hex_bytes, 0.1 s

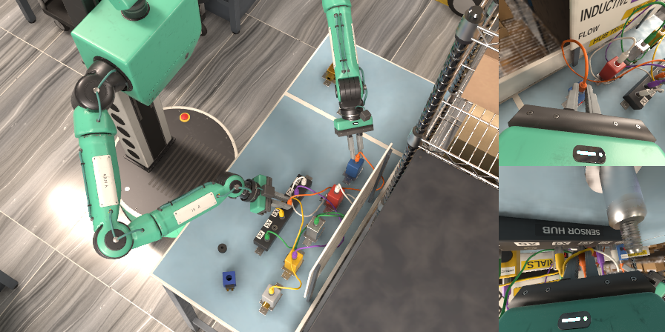R 68 1704 697, 81 58 -5, 5 1 100, 13. L 290 1654 839, 14 69 -71, -98 0 -19, 13. Base. Camera 1759, -3 90 44, 100 3 0

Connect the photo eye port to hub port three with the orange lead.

7EC7FE7F3800800800FEC8137FE7F1800800800FF6800800800
